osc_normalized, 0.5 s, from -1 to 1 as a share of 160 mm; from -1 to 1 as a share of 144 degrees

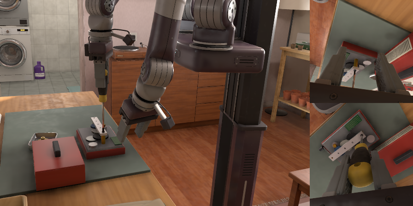R 389 192 1085, -2 -1 -100, 21 98 -2, 32. L 308 322 970, 25 -40 -88, 86 51 1, 50. Base. Camera 352 1134 1331, -13 -94 -31, -99 12 4

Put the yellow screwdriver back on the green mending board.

[0.014, -0.048, 0.111, 0.004, -0.013, 0.038, 1.00, -0.001, -0.002, 0.001, 0.000, 0.000, 0.000, -0.06, 0.000, 0.000, 0.000]
